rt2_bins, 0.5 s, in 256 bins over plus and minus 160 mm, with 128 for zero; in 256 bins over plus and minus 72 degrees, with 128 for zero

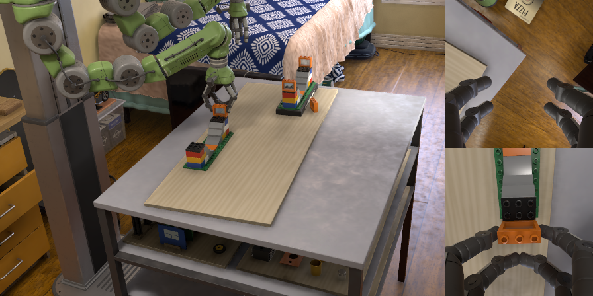R 476 149 109, 0 0 -100, -100 -8 0, 42, tips 18 -28 146, 18 30 146, -18 6 140, -18 -6 140. L 316 661 179, 0 0 -100, -59 81 0, 69, tips 18 43 147, 18 -42 147, -18 -42 147, -18 43 147. Base. Camera 1294 -1436 923, -41 78 -48, 90 43 -7

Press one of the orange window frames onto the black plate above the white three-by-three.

0 129 128 142 128 127 128 141 128 118 127 128 138 128 128 144 131 128 112 131 153 110 128 128 128 128 111 128 128 128 128 128 128 128 128 128 128 128 128 128 128 128
